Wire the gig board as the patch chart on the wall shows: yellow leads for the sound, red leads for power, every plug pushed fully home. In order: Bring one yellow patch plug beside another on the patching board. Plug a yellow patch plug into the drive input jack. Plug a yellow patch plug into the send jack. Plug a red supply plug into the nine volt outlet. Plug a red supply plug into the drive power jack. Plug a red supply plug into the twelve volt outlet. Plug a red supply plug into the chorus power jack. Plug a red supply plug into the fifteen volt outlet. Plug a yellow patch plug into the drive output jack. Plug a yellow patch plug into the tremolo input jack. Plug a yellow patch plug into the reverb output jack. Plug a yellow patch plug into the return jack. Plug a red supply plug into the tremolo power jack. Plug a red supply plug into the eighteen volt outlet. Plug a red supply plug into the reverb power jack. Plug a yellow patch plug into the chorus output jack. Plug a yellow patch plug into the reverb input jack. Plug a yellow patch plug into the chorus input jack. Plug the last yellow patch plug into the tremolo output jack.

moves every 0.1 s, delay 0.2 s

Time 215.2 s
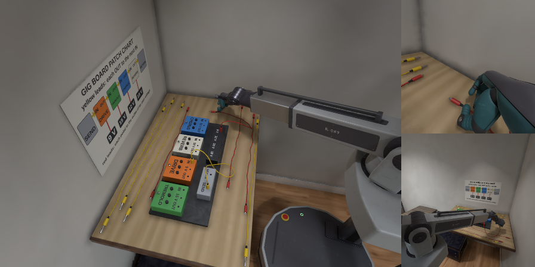C546 R520710509462592507508496600008t517528604i518567605m506536587r492531579l482532571e556659460

R497520506497501500500
R498514504
R499506502500500499500
hold
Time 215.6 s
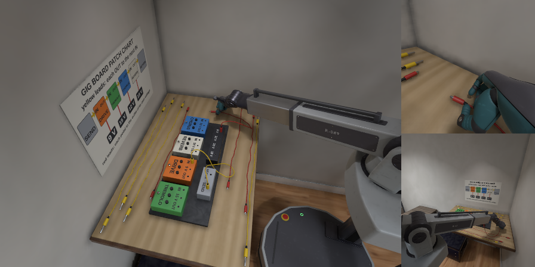C546 R519719511461592504511500599008t517528604i518567605m506536587r492531579l482532571e554665464

hold
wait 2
R499500499
hold
hold
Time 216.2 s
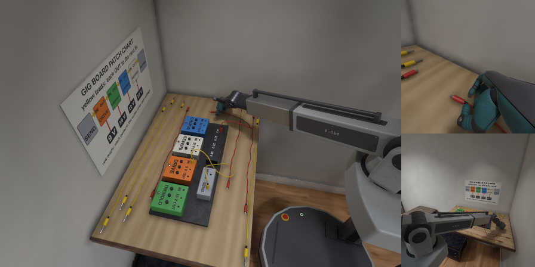C546 R519719511461592504511500599008t517528604i518567605m506536587r492531579l482532571e554666464

hold
R498501500
R494504501
R491507501
R490508501
R492508501
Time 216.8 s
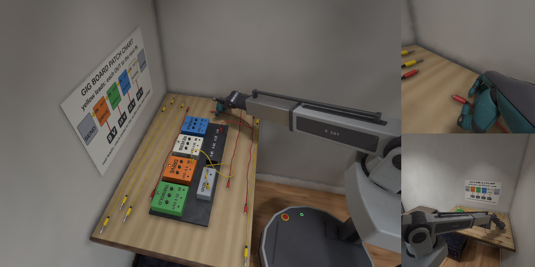C546 R517720511461592504511500599008t517528604i518567605m506536587r492531579l482532571e552667464

R495508501
R498507500
R499507500
Rt500500501
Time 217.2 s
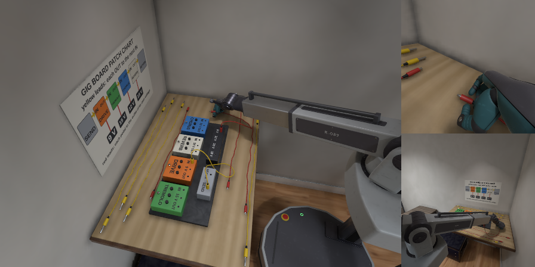C546 R515723512461592504511500599008t517528604i518566604m506536587r492531579l482532571e550669464

R498505500i499501501
Rt500502501i500499501
Rt500502500i500498500m500500499l500500499
Rt501506498i501494498m500498496r500499496l501500497
Rt501510497i501491497l502499496
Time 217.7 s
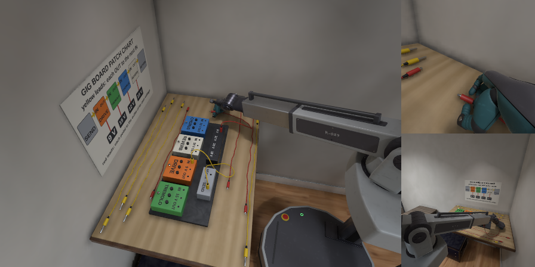C546 R515723512461592504511500599008t517529603i518567604m506536587r492531579l482532570e550669464

R499504500i501491497m500498496r500499496l502499496
Rm500498496r500499496l502499496
Rt500504500i500498500m500498496r500499496l501499496
R499503501t499499502i499503502m500499496r500499496l501499496
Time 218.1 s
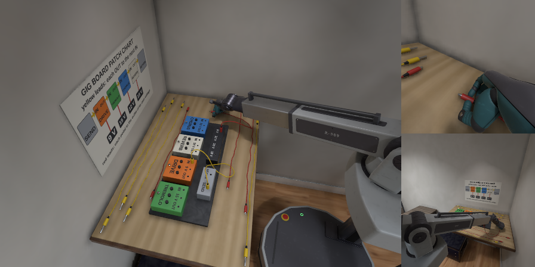C546 R514723511461592504511500599000t519535601i519559602m506534582r492530574l483531565e550670464

R499504501m500499496r500499496l500500498
Rt499502500i500499500m500500498r500500497l500501500
Rt500506499i501495499m500500497r500500497l500501500
Rt500506498i501494498m500500497r500499496l500501498
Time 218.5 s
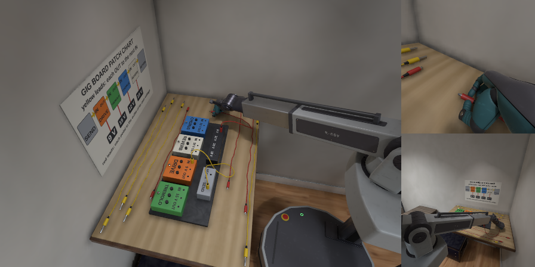C546 R514723511461592504511500599000t519536601i519559602m507533577r492529570l483530562e549670464

R500505502t500508498i502492497m500499496r500499496l501500497
Rm500499496r500499496l501500497
Rt499508497i501492497m500500496r500500496
Rl500500499
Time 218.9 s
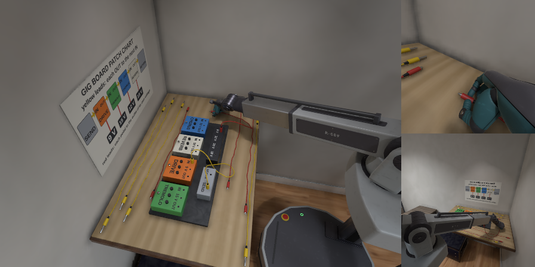C546 R514723511461592504511500599000t519537602i520558602m507532573r492528567l483531559e550670464

hold
R499505502
R500501501
R501496500500501500500
R497488498501500501500
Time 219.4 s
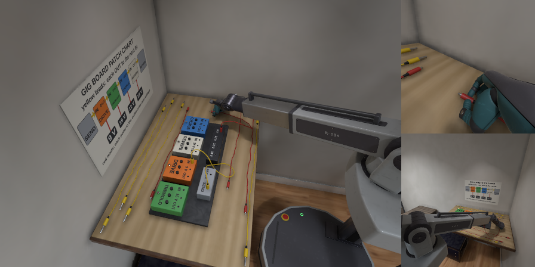C546 R514723511461592504511500599000t519537602i519558603m507533571r492528565l483531557e550670464

R491480494502498501500t500506497i501494497m500500499r500500498l501500500
R481475486503495500500t500503498i500497498
R473472478504493498500
R471469471505492496500m500500501r499501499
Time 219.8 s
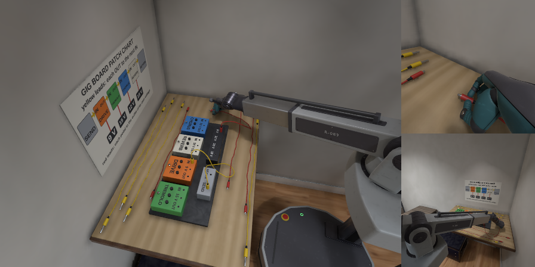C546 R512717510461592505509498600000t518537603i519558603m507533570r492528565l483531557e548664461

R475467468506491495500l500500501
R480465466506491496500
R485464465505492497500t501504498i501495498
R488464464505492497500t501505497i501494497r500500498
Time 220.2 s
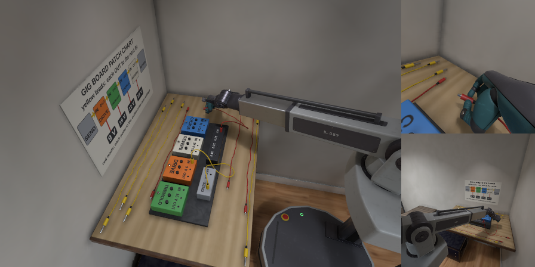C546 R501704497465593508497490599000t518537603i519559604m507533571r492529565l483531557e541653448

R490464464505492496500t501506496m500500499
R492465462505493496500t501507496i502493496
R493466461505493497500t501508495i502492495
R496469458505492497500l501500500
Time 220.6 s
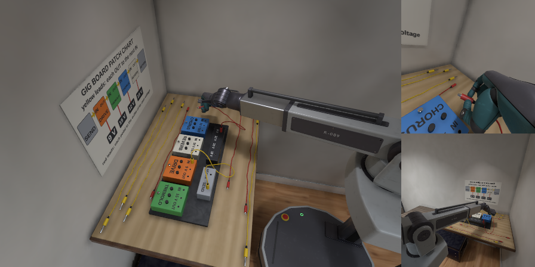C546 R497688482469594512485483597000t518537603i519559604m507533570r492529564l483531557e540641434

R499472457505492497500t501510495i501491495
R503476455505492496500
R506480453505492496500
R509486456503493497500
